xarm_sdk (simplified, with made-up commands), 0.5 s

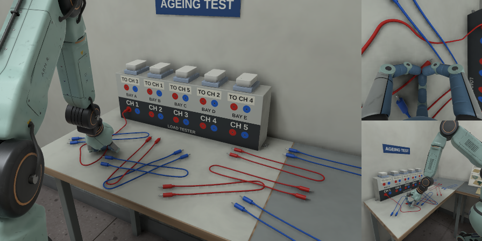R 410 316 6, 51 34 -79, 80 -51 30, 4, tips 0 -10 132, 8 5 130, -8 7 132. Base. Camera -153 -468 546, 71 56 -43, 61 -79 -3
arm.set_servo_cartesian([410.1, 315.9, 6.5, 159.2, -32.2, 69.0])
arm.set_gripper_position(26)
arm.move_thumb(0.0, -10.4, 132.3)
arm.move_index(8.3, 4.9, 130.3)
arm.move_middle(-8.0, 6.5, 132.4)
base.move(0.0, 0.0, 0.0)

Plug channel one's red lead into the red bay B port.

arm.set_servo_cartesian([431.0, 312.2, 82.6, 154.2, -33.5, 66.5])
arm.set_gripper_position(0)
arm.move_thumb(0.0, -3.6, 128.4)
arm.move_index(2.2, 1.6, 127.7)
arm.move_middle(-1.3, 1.2, 126.1)
base.move(0.2, 0.0, 0.0)
